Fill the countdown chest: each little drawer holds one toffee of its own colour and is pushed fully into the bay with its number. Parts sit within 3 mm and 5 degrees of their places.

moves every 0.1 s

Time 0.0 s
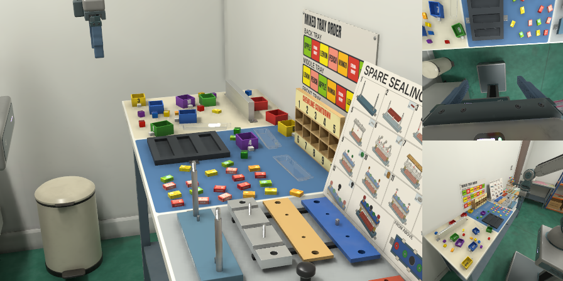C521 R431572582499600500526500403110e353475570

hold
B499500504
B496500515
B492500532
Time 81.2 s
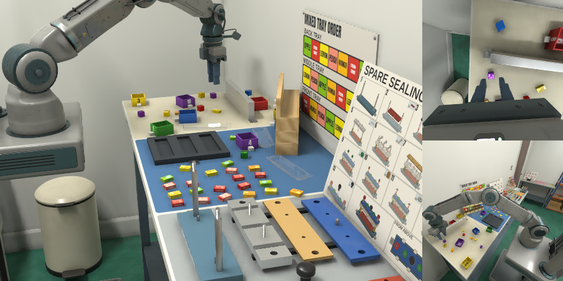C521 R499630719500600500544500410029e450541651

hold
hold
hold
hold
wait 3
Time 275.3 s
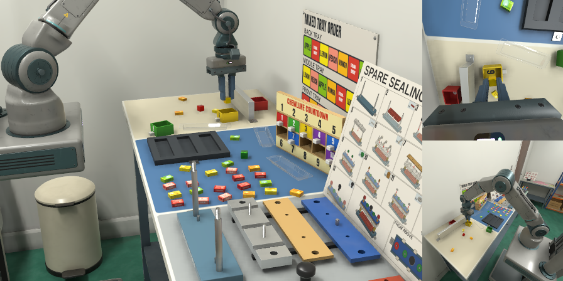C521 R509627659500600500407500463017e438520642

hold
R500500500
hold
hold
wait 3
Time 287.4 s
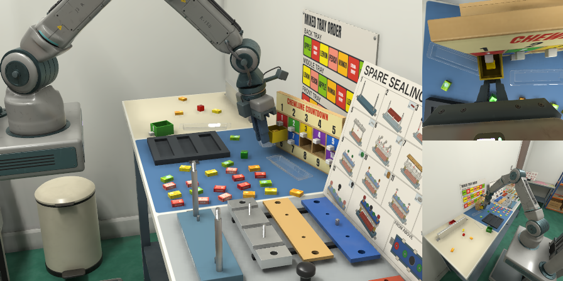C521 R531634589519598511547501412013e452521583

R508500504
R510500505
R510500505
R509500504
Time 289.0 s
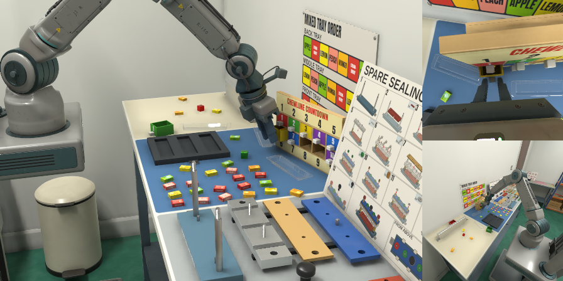C521 R536635592534592519547501412022e451522576

R503500501
R504500503
R504500502
R504500502
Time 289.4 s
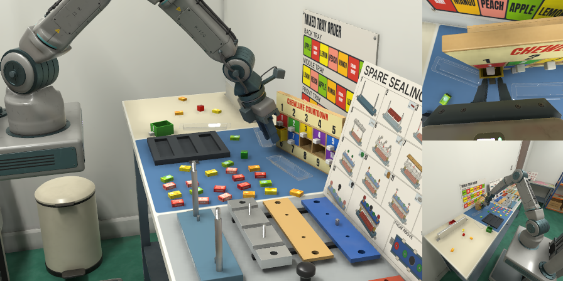C521 R538635592537591520547500412022e451522575

R504500502
R504500503
R504500502
R504500502
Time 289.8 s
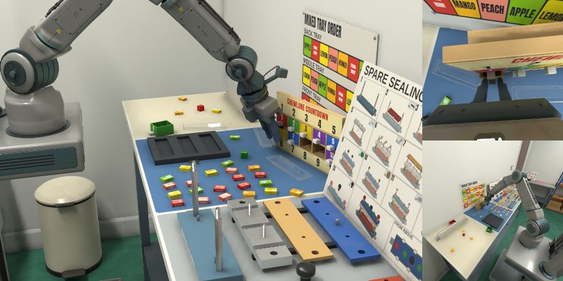C521 R539634593537591520547500412022e452523576

R504500502
R504500502
R504500502
R504500502
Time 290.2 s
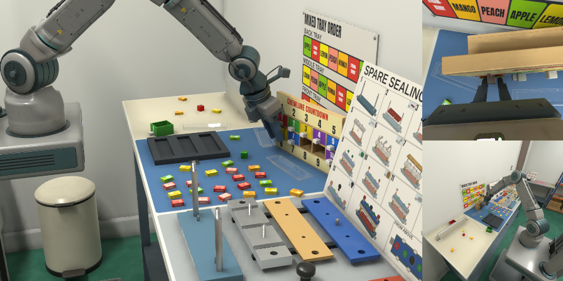C521 R541635594537591520547500412022e453524576

hold
R502500501
hold
hold
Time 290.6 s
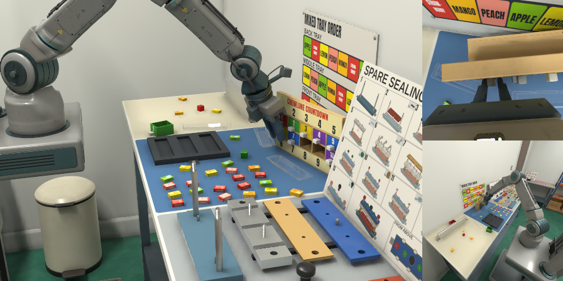C521 R542635594537591520547500412022e454524577

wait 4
R494499497
R487499493
R479498490
R476497490
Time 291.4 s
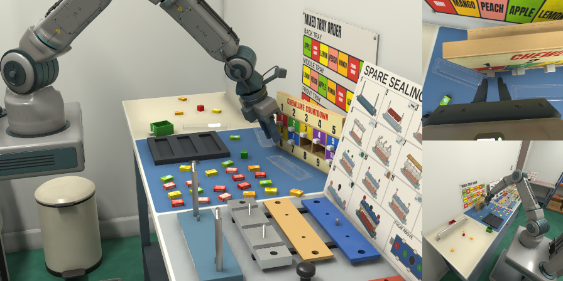C521 R537634592537591520547500412022e451522575

R482488501
R491478515500501502500
R499471535499502503500
R502471549499503504512
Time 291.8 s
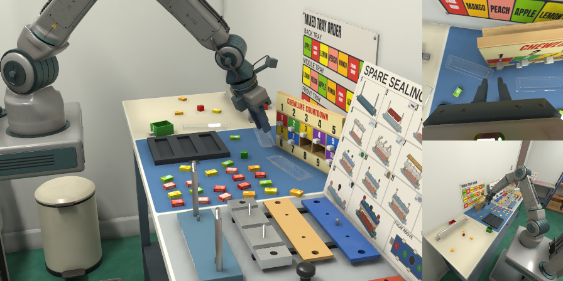C521 R532628595536591520546501411022e446515580

R504479559499504505500
R504489563498505506510
R504497567498505506500
R504499568498504505509
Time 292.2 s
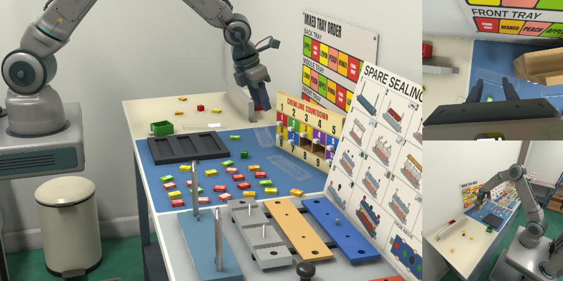C521 R533621619530594515541502409043e446513601

R504500566498504505500
R504500566498504505508
R504501567498505505500
R504501567498505505507
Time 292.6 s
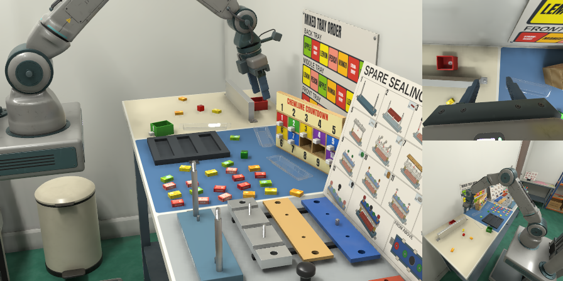C521 R534621650523597510534502406060e449519619

R504504566498504505500
R504508564498504504503
R503513557498504504500
R502516548499503503500
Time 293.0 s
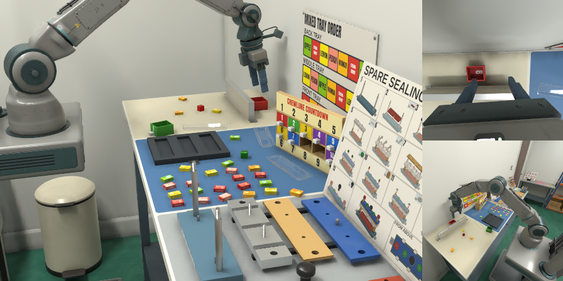C521 R535624676517598505528500404070e453532636

R502515534499502502500
R501512522500502501500
R500506511
R500502503
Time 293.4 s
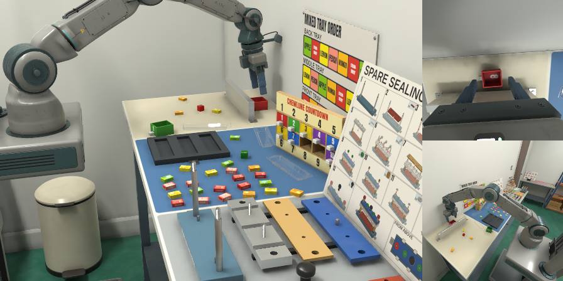C521 R536629687515599504525500403070e455541643

hold
hold
hold
hold
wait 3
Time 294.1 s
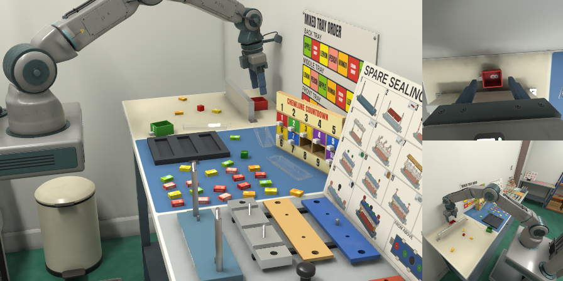C521 R536629687515599504525500403070e455541643

R499513500500500500495
R497525501
R497529501
R499520500
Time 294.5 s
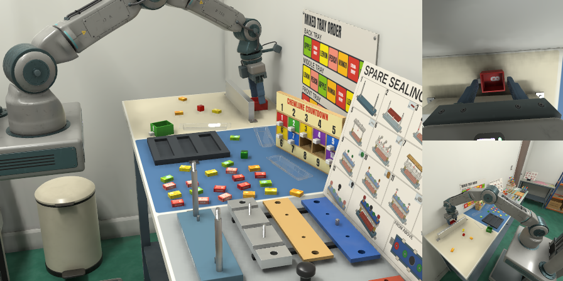C521 R535638687515599504525500403065e456544644

R499511499
hold
R500500500
R500499500500500500484
hold
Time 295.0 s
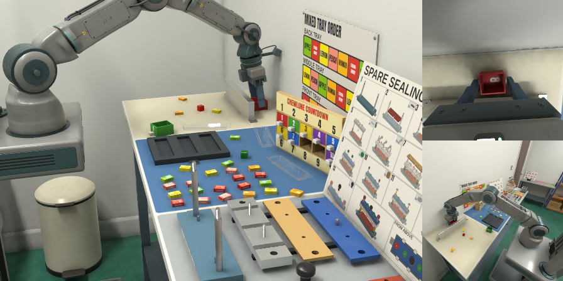C521 R535639687515599504525500403065e457545644

hold
R500500500
hold
R500500500500500500495
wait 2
R500487500
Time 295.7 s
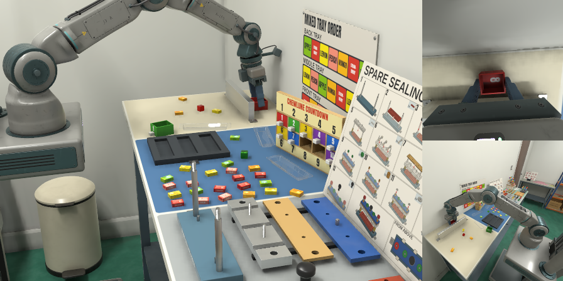C521 R535639687515599504525500403053e457545644

R500474500
R500459500
R499455499499498501500
R496459496499492501500
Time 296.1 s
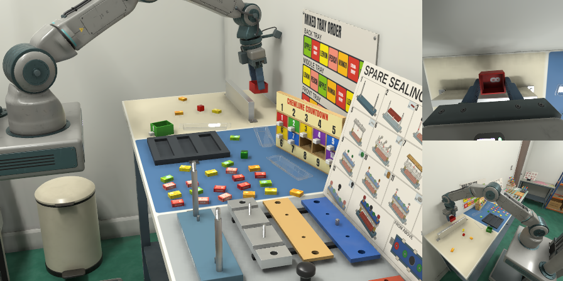C521 R535623687515599504527500404053e454539643

R492470491499485501500
R488482486498478502500
R485488483498472502500
R483493482498470502500
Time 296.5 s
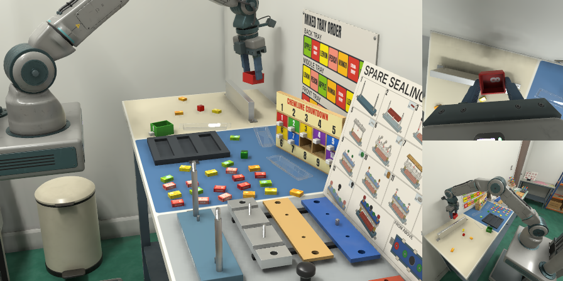C521 R529616681511599506558499418053e452530636

R482495482499469502500
R483498483499469502500
R483499483500469502500
R483500482500469502500
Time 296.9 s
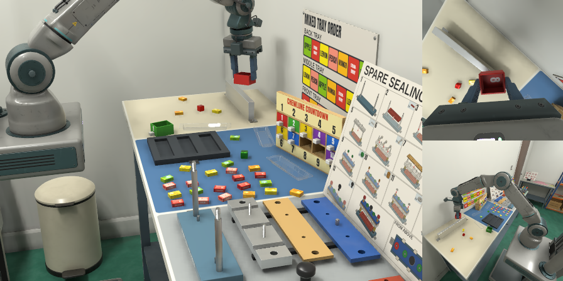C521 R523615675506599509584500446053e450523627

R483500481500469501500
R483501482501469501500
R482501483502469501500e496490480
R483503482502469500500
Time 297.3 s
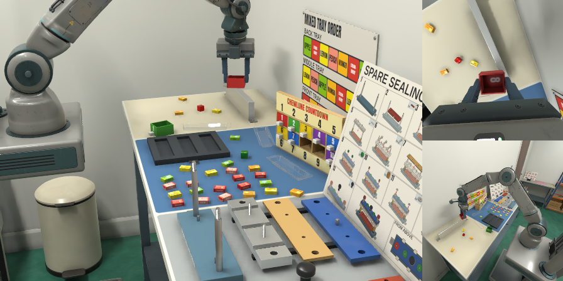C521 R515615666500599512600501494053e449519617

R483505483502469500500
R484509484502472500500
R487513486502476500500
R491525491502484500500
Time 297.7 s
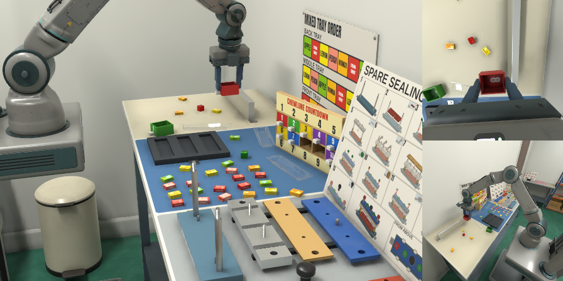C521 R510619660495599514595500531053e449517610

R495536495501492500500
R499542498500497500500
R500539500500499500500
R500530500
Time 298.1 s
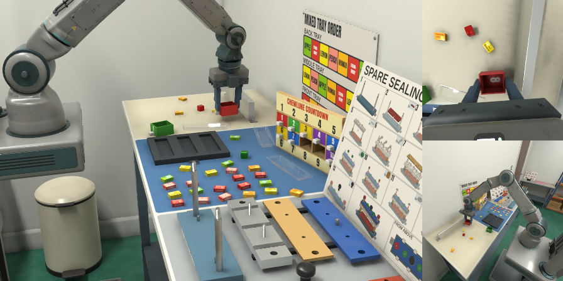C521 R509636659494599515593501536053e455523610

R500519500
R500509500
R499503500500500500512
hold
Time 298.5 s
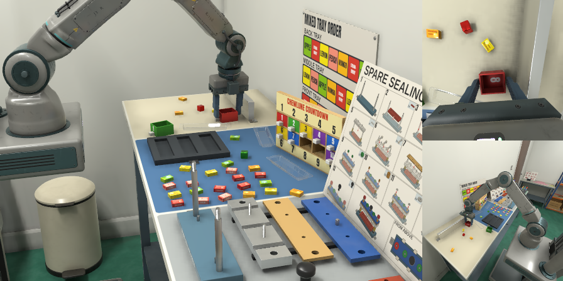C521 R509639659494599515593501536065e457526610

hold
hold
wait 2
R500488501
R498476503500499499496
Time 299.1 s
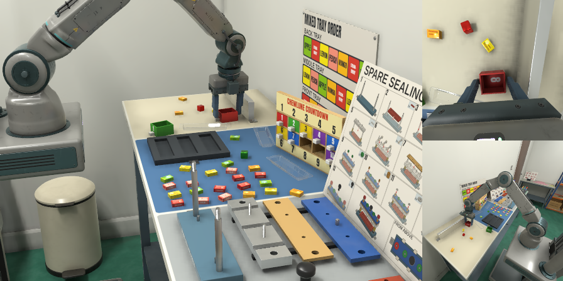C521 R509638659494599515593501536065e457525610

R491469512498497498500
R481471523496494498474
R472480536494491497500
R467491542493490497490
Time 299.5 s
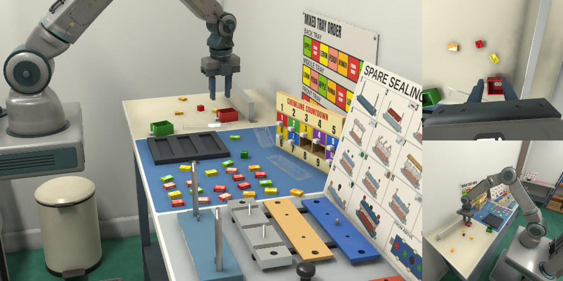C521 R502627668496599510590499543039e449518615

R468501540493490497500
R473507534494491498500
R480509525496493498500
R487508516498496499500
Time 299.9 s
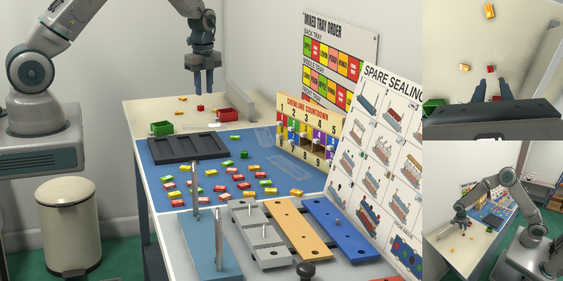C521 R491628681499600501585500553029e445518627

R493505508499498500500
hold
hold
hold
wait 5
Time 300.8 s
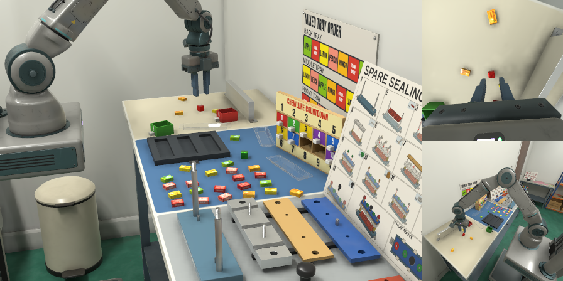C521 R488630684500600500583500555029e444518629

R499513499500499500500
R498525498500498500500
R498528499
R499520500
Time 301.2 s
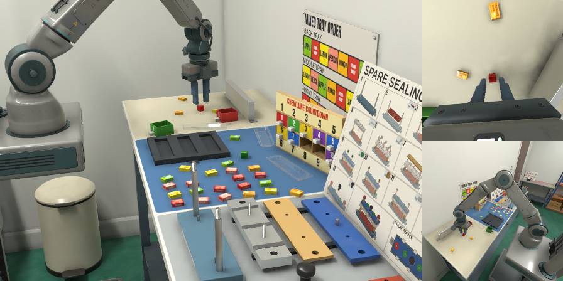C521 R488638683499600500582501557029e447522631

R499511500
hold
hold
R500500500500500499484
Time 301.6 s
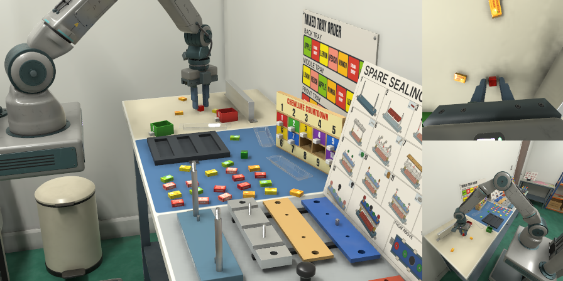C521 R488640683500600500582500557029e448523631

R500500500
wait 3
R500500500500500500495
hold
hold
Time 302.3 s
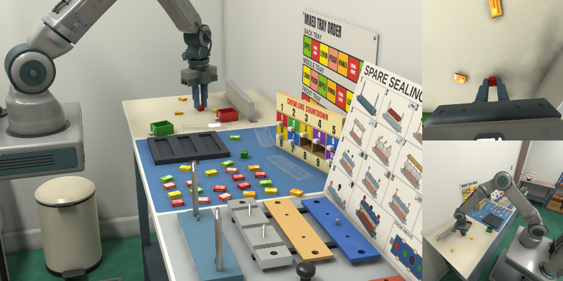C521 R488640684500600500582500557017e448523632

R500487499
R502473498
R508463490500503500500
R516464480500506501500
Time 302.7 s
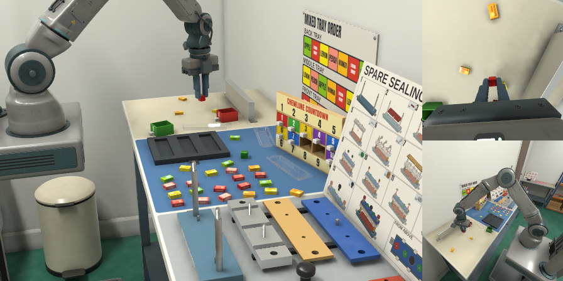C521 R489632682501600500583499556017e445518628

R527473468500509501500
R534485459500511500500
R535498458500511500500
R531504463500510500500
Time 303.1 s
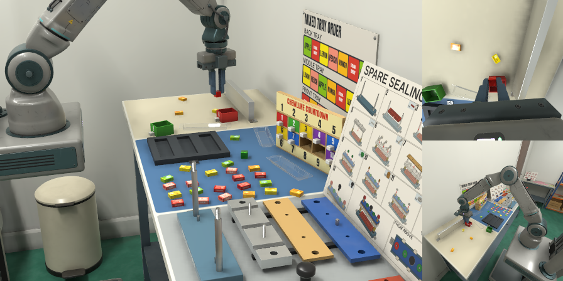C521 R502624667500600500590500543017e446516620

R523507473500508500500
R515507482500505500500
R507504491
R502502497499501500500
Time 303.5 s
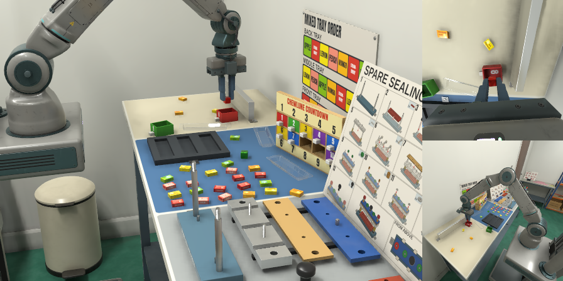C521 R509627659500600500593500536017e450519616

hold
hold
hold
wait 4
R500509500
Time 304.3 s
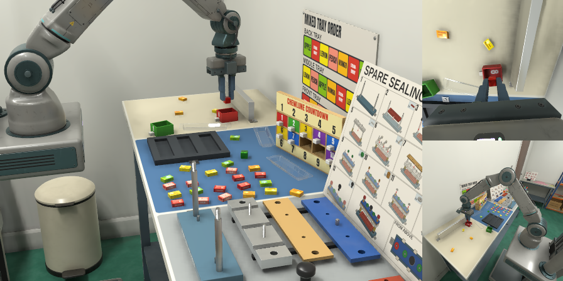C521 R509627659500600499594500535017e450519617

R500519500
R500526500
R500525500
R500520499
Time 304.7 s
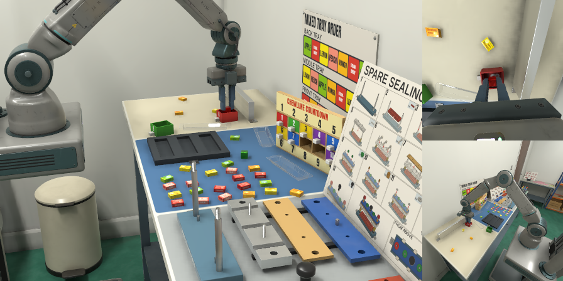C521 R509635659499600499593501535017e453523618

R500513499
R500506500
R500502500501500500510
R500500500501500500505
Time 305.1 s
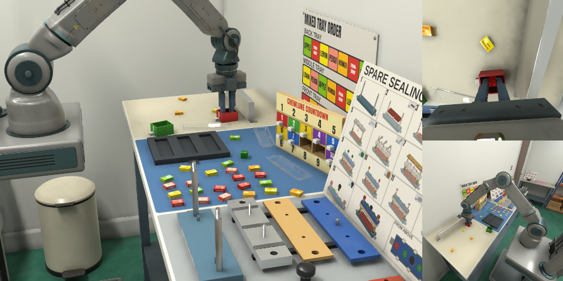C521 R509639659500600500593500535027e455525619

hold
hold
hold
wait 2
R499490500500503499500
